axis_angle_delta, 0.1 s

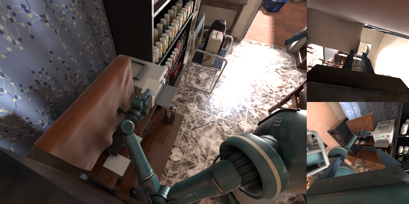R 279 -100 428, 8 92 -37, 96 -17 -22, 110. L 477 387 165, 71 -70 -8, 6 -5 100, 24. Camera 52 517 719, 55 -20 -81, -35 -94 0

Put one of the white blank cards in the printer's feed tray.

right position: 0.0 0.0 0.0
left position: -0.5 -0.6 -0.2; rotation: 0.06 0.12 0.99 4.7
